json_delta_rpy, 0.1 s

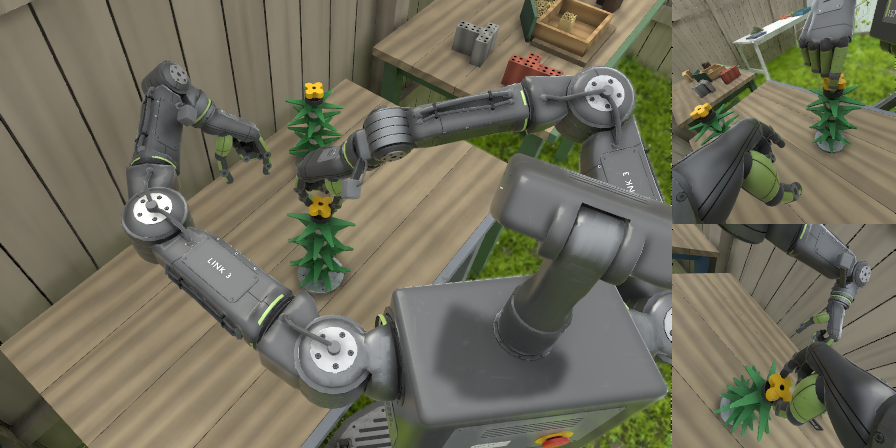R 379 202 1005, -1 0 -100, 50 87 0, 19, tips 9 23 124, 17 69 125, 6 45 63, -10 43 56, -22 42 51. L 502 333 968, -35 -7 -94, -23 97 1, 38, tips 15 -10 124, 15 -84 126, 6 -43 74, -10 -40 66, -21 -39 59. Base. Camera -206 264 1730, 59 -9 -80, -12 -99 2

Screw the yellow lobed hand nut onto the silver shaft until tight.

{"right": {"position": {"x": 0.0, "y": -0.4, "z": 0.0}, "grip": 0.33, "thumb": {"thumb_x": 2.1, "thumb_y": -1.0, "thumb_z": -0.1}, "index": {"index_x": -1.0, "index_y": 3.2, "index_z": -0.1}, "middle": {"middle_x": 0.0, "middle_y": 0.0, "middle_z": 4.0}, "ring": {"ring_x": 0.0, "ring_y": 1.0, "ring_z": 2.0}, "little": {"little_x": 0.2, "little_y": -2.1, "little_z": 2.2}}}
